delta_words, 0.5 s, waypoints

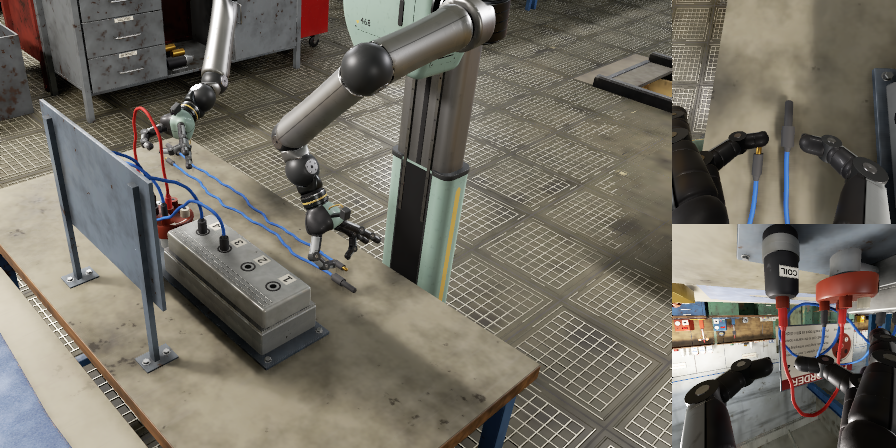R -421 802 1553, -38 26 -89, 92 4 -38, 22, tips 0 -21 129, 23 95 136, 0 19 130, -23 95 136. L 58 920 1263, 42 85 -33, -74 10 -67, 31, tips 0 25 128, 23 -102 130, 0 -24 131, -23 -102 129. Base. Camera 1838, 3 54 84, 100 -5 0

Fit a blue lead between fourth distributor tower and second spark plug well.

R left 5 down 34 away 86 tipaway 28 ccw 20 tipright 5 open 1t500499500i500507494m500500500r500508493 L right 0 close 1t500500500i500500500m500500500r500501501 B500500500
